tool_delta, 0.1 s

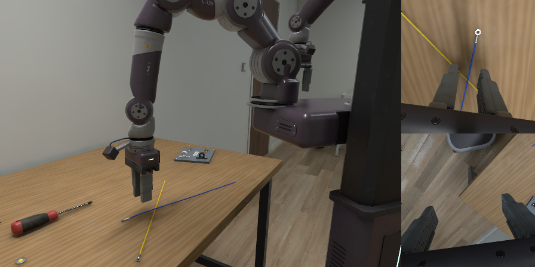R 341 70 1031, 0 100 0, -94 0 -35, 94. L -147 324 675, 0 100 0, -63 0 77, 30. Base. Camera 388, 0 23 97, 100 -1 0

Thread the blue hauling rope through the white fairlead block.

R500500500500500500500 L498501504 B500500500
